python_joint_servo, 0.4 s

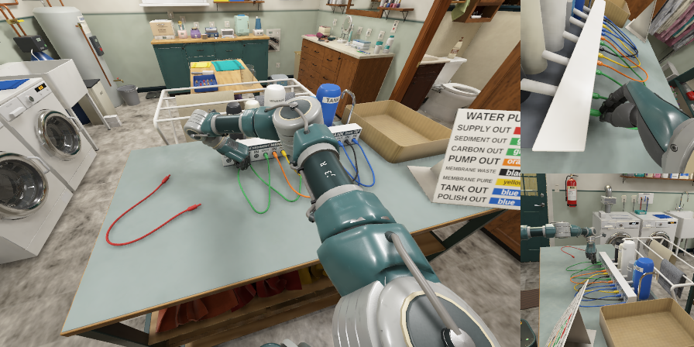R joints 96 31 -115 62 -97 105 -22, 617 -317 898, 12 -9 -99, -62 -79 0, 0, tips 15 39 126, 23 52 125, 5 55 128, -10 42 57, -22 42 52. Torso joints 648. Base. Head -36 43. Camera 120 -52 1375, 59 -43 -68, -59 -81 0
arm.servo_j([1.683, 0.547, -2.007, 1.074, -1.689, 1.828, -0.382])
arm.gripper.move(0.000)
arm.move_thumb(0.015, 0.039, 0.126)
arm.move_index(0.023, 0.052, 0.125)
arm.move_middle(0.005, 0.055, 0.128)
arm.move_ring(-0.010, 0.042, 0.057)
arm.move_little(-0.022, 0.042, 0.052)
torso.move(0.648)
base.move(0.000, 0.000, 0.000)
head.move(-0.627, 0.749)

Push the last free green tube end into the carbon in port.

arm.servo_j([1.652, 0.497, -1.997, 0.949, -1.671, 1.831, -0.377])
arm.move_thumb(0.016, 0.053, 0.122)
arm.move_index(0.022, 0.048, 0.124)
arm.move_middle(0.006, 0.046, 0.124)
arm.move_ring(-0.010, 0.041, 0.060)
arm.move_little(-0.021, 0.040, 0.055)
head.move(-0.626, 0.749)
